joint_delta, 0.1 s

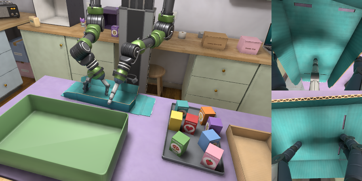R joints -11 4 84 40 -82 98, 480 -70 19, -1 1 -100, 0 -100 -1, 101, tips 0 -50 145, 12 69 146, -12 67 146. L joints -22 -3 94 -4 -49 -155, 482 38 33, -1 -21 -98, 100 -5 0, 126, tips 0 102 127, 12 -105 126, -12 -102 128. Torso joints 717. Base. Camera 1205 279 577, -81 -15 -57, -23 97 6

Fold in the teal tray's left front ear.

R500499578494432534487t500513490i500498501m500498501 L506516464501518499500t500499501i500502502m500500500 B500500500
